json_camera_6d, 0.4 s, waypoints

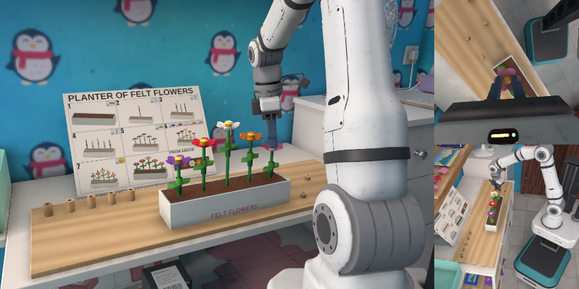R 142 -8 927, 12 94 30, -7 31 -95, 23. Base. Camera 454, 1 -95 -31
{"arm": {"position": [0.142, -0.008, 0.927], "rotation": [0.990, -0.094, -0.102, -0.068, 0.314, -0.947], "gripper": 0.023}, "base": [0.000, 0.000, 0.000]}

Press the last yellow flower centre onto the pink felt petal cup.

{"arm": {"position": [0.142, -0.012, 0.926], "rotation": [0.990, -0.094, -0.102, -0.068, 0.313, -0.947], "gripper": 0.023}, "base": [0.000, 0.000, 0.000]}
